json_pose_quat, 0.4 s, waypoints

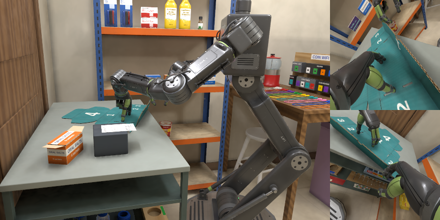R 393 -155 37, 0 14 -99, 97 23 3, 41, tips 15 19 125, 24 75 125, 6 75 125, -10 40 66, -22 39 60. L 534 47 16, 10 -1 -100, -3 100 -1, 89, tips 16 7 124, 24 -99 125, 6 -95 125, -10 -41 62, -21 -39 56. Base. Camera 215 1235 372, 10 -96 -26, -99 -11 2
{"right": {"position": [0.393, -0.155, 0.037], "rotation": [0.046, -0.619, -0.782, -0.055], "gripper": 0.041, "thumb": [0.015, 0.019, 0.125], "index": [0.024, 0.075, 0.125], "middle": [0.006, 0.075, 0.125], "ring": [-0.010, 0.040, 0.066], "little": [-0.022, 0.039, 0.060]}, "left": {"position": [0.534, 0.047, 0.016], "rotation": [0.049, -0.016, 0.999, -0.006], "gripper": 0.089, "thumb": [0.016, 0.007, 0.124], "index": [0.024, -0.099, 0.125], "middle": [0.006, -0.095, 0.125], "ring": [-0.010, -0.041, 0.062], "little": [-0.021, -0.039, 0.056]}, "base": [0.000, 0.000, 0.000]}

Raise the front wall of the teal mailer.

{"right": {"position": [0.440, -0.170, 0.041], "rotation": [0.036, -0.469, -0.880, -0.062], "thumb": [0.015, 0.019, 0.124], "little": [-0.021, 0.039, 0.059]}, "left": {"position": [0.531, 0.051, -0.001], "rotation": [0.043, -0.019, 0.999, 0.001], "gripper": 0.087, "thumb": [0.015, 0.003, 0.125], "index": [0.024, -0.098, 0.125], "middle": [0.006, -0.098, 0.125], "ring": [-0.010, -0.041, 0.064], "little": [-0.021, -0.040, 0.058]}, "base": [0.000, 0.001, 0.001]}
